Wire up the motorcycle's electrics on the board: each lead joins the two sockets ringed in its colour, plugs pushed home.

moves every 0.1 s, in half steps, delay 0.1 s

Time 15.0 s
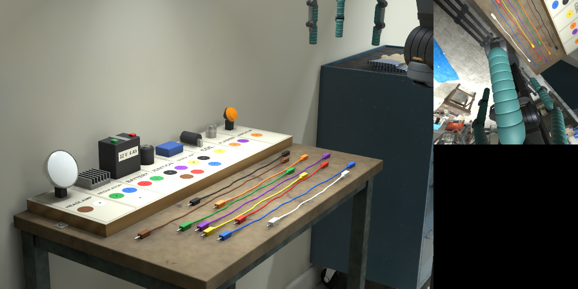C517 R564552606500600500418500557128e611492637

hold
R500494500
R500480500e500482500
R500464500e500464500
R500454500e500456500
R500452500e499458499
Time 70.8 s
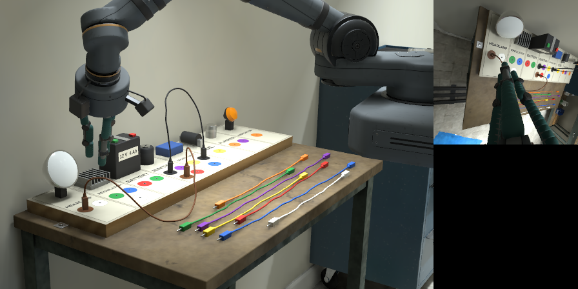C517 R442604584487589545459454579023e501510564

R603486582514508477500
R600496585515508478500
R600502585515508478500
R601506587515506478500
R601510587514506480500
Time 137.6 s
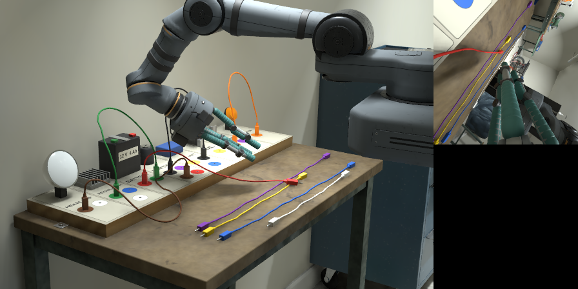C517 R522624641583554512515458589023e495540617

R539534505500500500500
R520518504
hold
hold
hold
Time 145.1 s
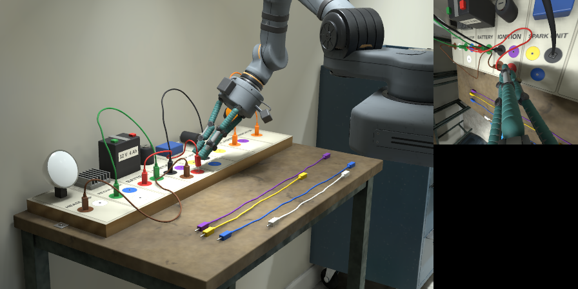C517 R491627652443575467475523594012e540516659

R503504503
R505496503
R501494501503500500500
R499494499504500504500
hold
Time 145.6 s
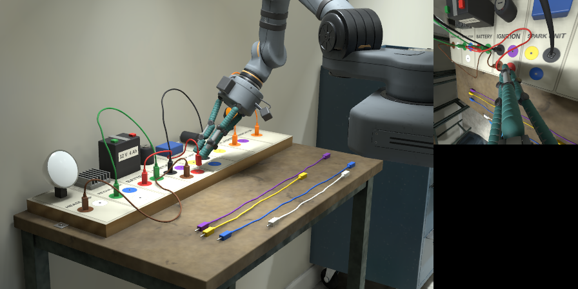C517 R491626652444576467475522594012e540515658

hold
hold
R497502500498500504500
R495504497497502505500
hold
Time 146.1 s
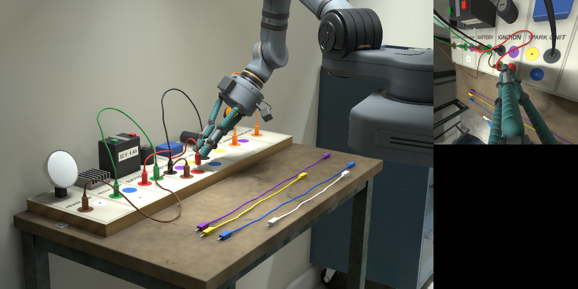C517 R491626652442575468474521594012e540515659

R499504499
R500506500
R500508500
R500510500
R500514500
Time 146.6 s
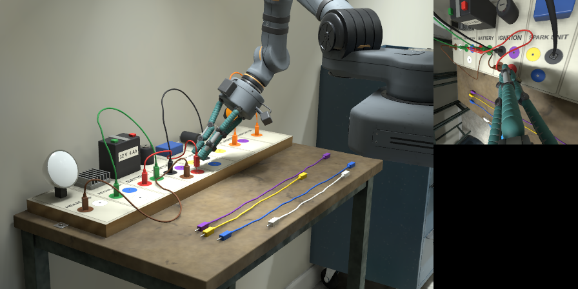C517 R491627652441574468475521594012e540517659

hold
hold
hold
R500508500
R501512501
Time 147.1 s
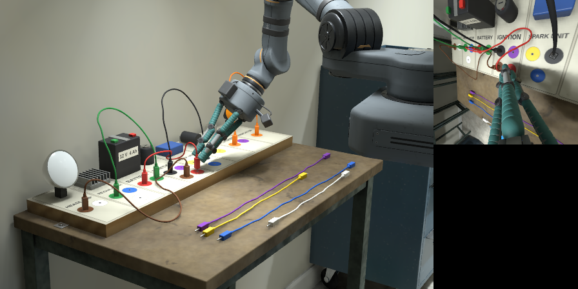C517 R491629652441574468475521594012e540518660

R501512501
hold
R501506501
R500504500502498496510
R500502500501498499508
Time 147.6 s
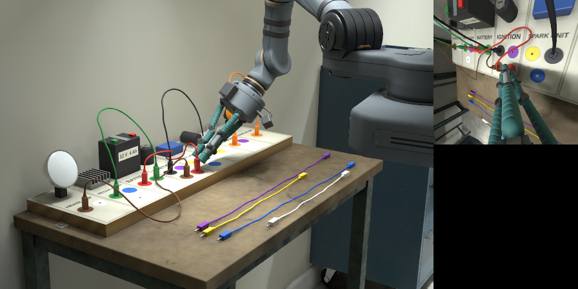C517 R491629652440573467475522594012e541519661

R500502500501500499500
hold
hold
hold
hold
R499496499
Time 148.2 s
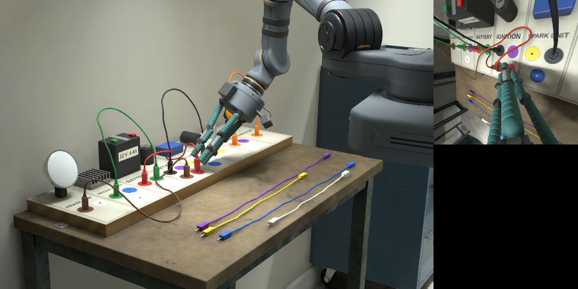C517 R491629652441574468475521594020e540518660

R497492497
R496492496
R496494496500500500480
R497498497
R500502500
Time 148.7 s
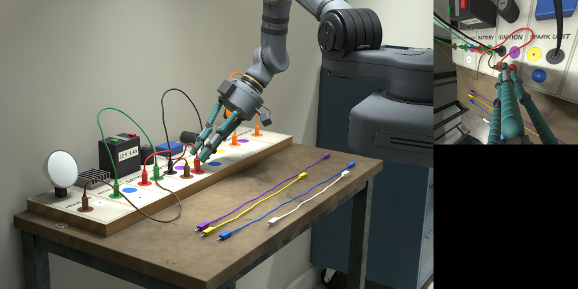C517 R490628651441574468475521594020e540517659

R500502500
hold
hold
R499502501
R499510501
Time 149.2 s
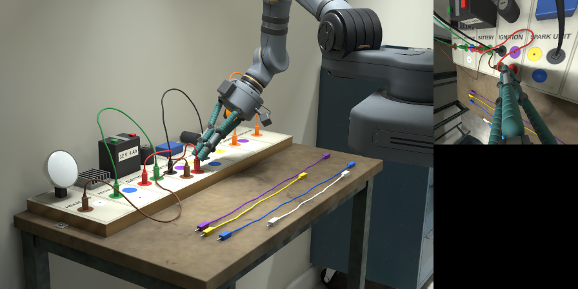C517 R490628651441574468475521594008e540517659

R499518501
R500526500
R499530501
R497530500
R497526500
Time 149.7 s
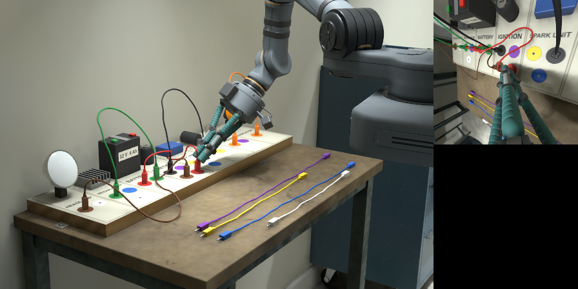C517 R491629651440573467475522594008e540520661

R496528498
R496524498
R496512498
R496500498
R496496498
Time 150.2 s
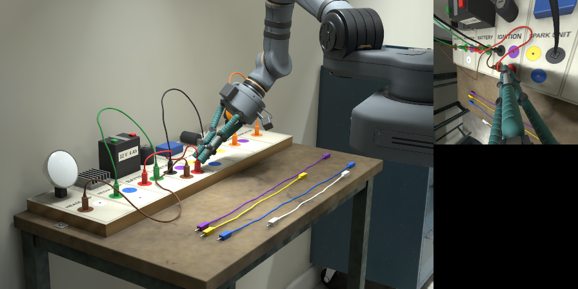C517 R491629651440573467475522594008e540520660

hold
hold
R499496499500500503515
hold
hold
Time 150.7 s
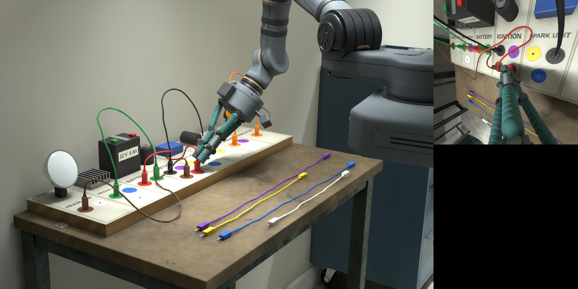C517 R490629651441574468475521594010e540518659

hold
R500502500
R501498499
R508476503
R518450508500500497500
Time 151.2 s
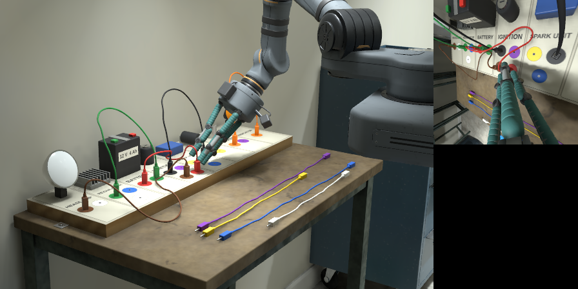C517 R490629651441574468475521594023e540518659

R529426514505500488500
R534414518507498475500
R537416515512494462500
R542430517518492454500
R551446524521492452500
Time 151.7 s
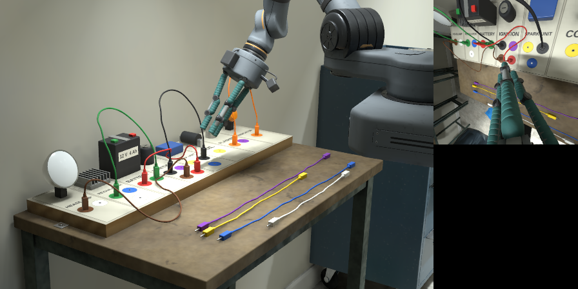C517 R498610654455584472477520595023e545497648

R562462530523492450500
R572478532524490452500
R575490533527488455500
R577500533529486455500
R579508531531486456500
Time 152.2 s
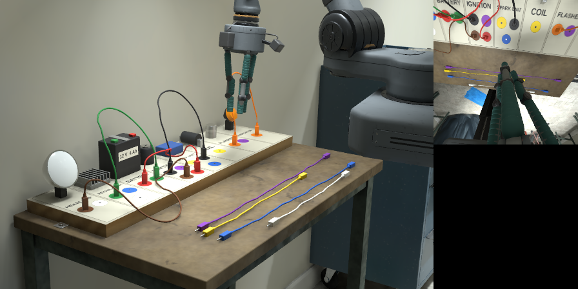C517 R515600661496599490475509597023e543488633

R580516533534486457500
R579522534536484460500
R577528533539484463500
R576532531540486464500
R568536528540486467500
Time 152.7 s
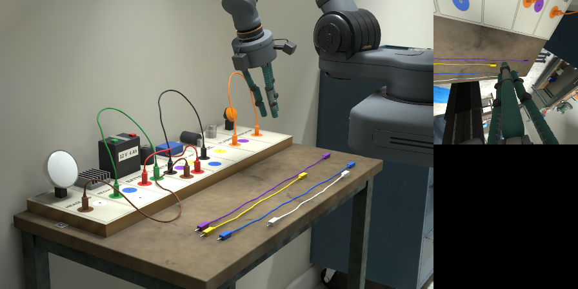C517 R536605670531593522463491592023e536489627

R561540526540486473500
R557546525541488477500e439582519
R554552524544490477500
R552560526546490480500
R552568531546492483500
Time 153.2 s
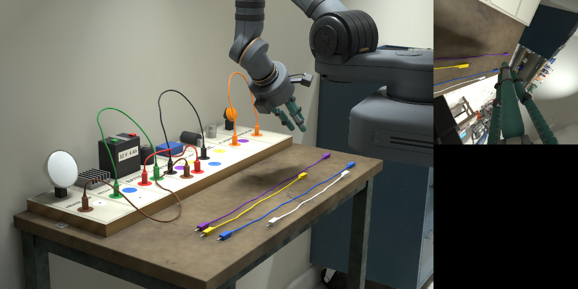C517 R554616677548568555449470581023e521507632

R549572534538494488500
R546570534522496494500
R539560532509498498500
R530546527503500500500
R516528518
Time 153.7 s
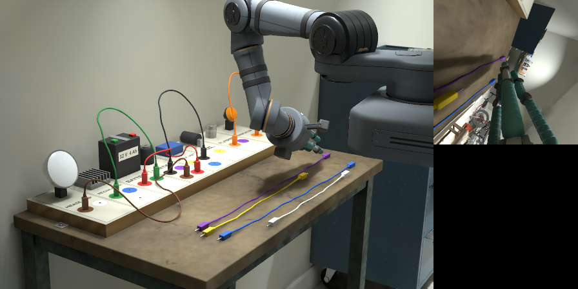C517 R566633686551546573443455568023e517543645

R507512507
hold
hold
R510500515
R519502534501502499500
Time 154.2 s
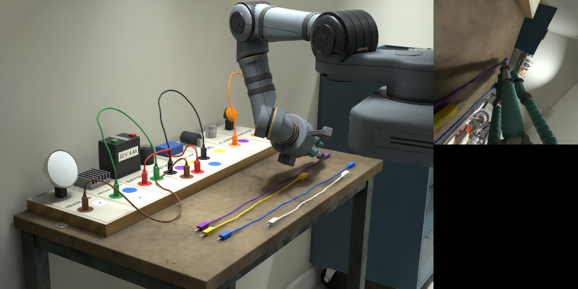C517 R568637688551546573443455568023e520547648

R526506544500504497500
R524510542
R521514532
R513516521
R506514510
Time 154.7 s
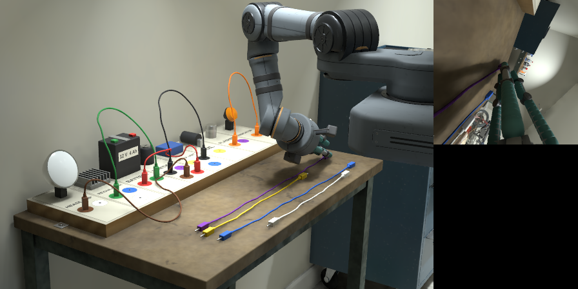C517 R574639698553545572443455569023e528549656

R501510504501500501477
R501506501
hold
R501502504500500500500
hold
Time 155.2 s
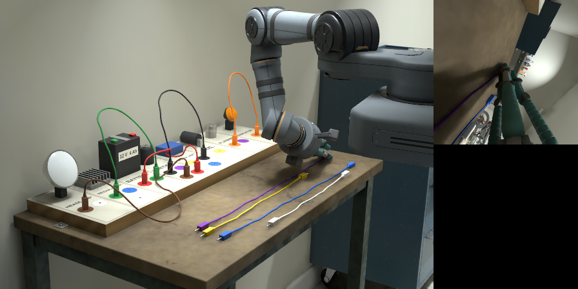C517 R575641700553545572444455569016e529551658

hold
hold
hold
hold
hold
R499476499497502500500
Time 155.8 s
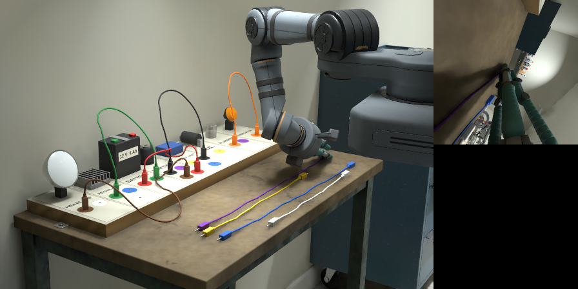C517 R575641700553545572444455569014e529551658

R496452501493504501500
R490432504481510506500
R484422503470518511500
R476424503465524515500
R467434502466526519500
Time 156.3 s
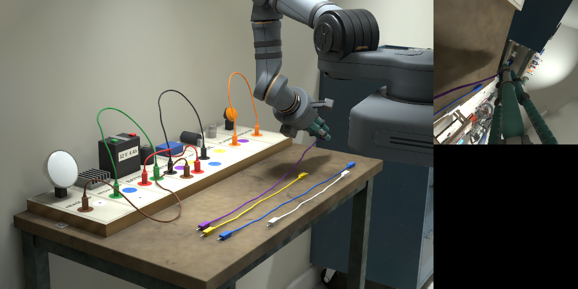C517 R573626700556559559453464581014e531528656

R456444502467528524500
R449454500470530527500
R443464502474530531500
R437474505475532535500
R437482508476534540500
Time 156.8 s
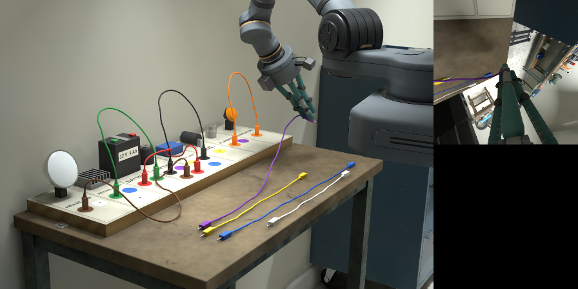C517 R560613700550583525484480597014e538505651

R438488515479534546500
R442492519482532549500
R448494522486530550500
R452498524489528550500
R456498526490528552500
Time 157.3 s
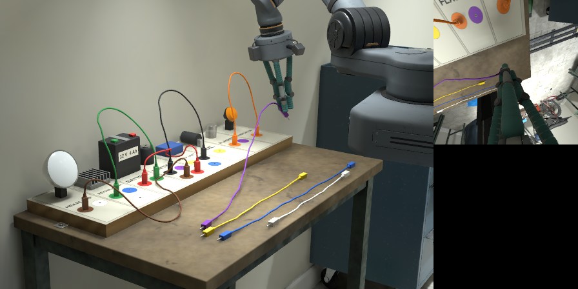C517 R545610705516599500517497598014e549503659

R462500526491526553500
R466502525493524555500
R462504526494522556500
R450508531496518552500
R440516535499514541500
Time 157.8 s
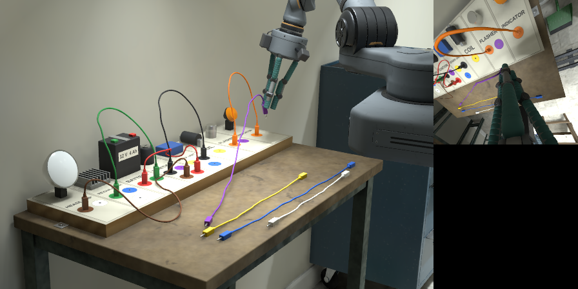C517 R535610711469595495535517592014e565505667

R436528533502506523500
R445538525
R468540512
R487532504
R499516501
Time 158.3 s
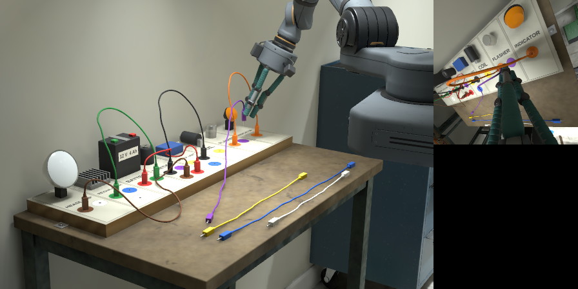C517 R523618718456590496536522591014e565516674

hold
hold
R499510496496502501500
R499520493494502502500
R502524496
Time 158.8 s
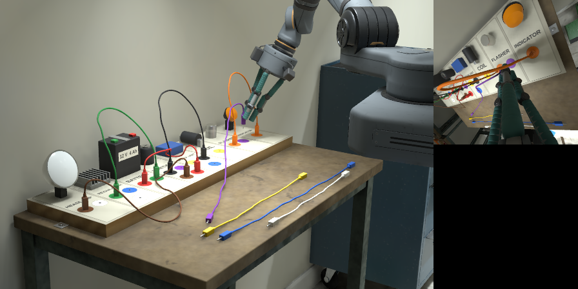C517 R523620717455589495537523590014e564518675

R501524499
R500530500
R500530500
R500524500
R500514500
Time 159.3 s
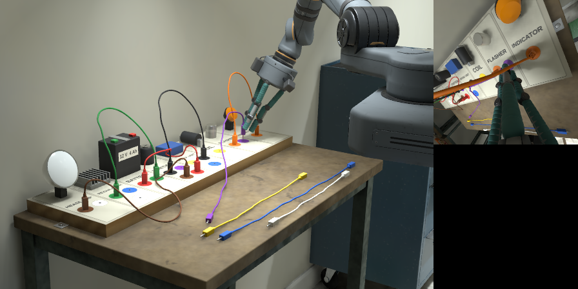C517 R523628717454589495537524590014e564523677

R500512500
R499512499
R499510499
hold
hold
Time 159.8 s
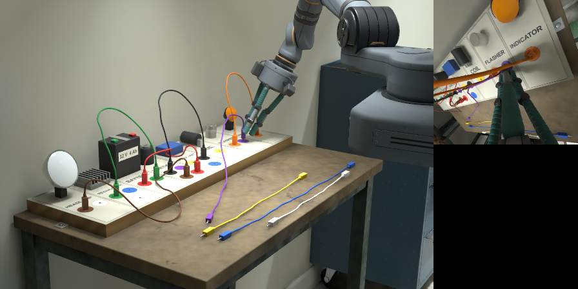C517 R523630717454589495537524590014e564525678

hold
R500508500
R500512500500498497500
R500518500
R499522499
R499524499
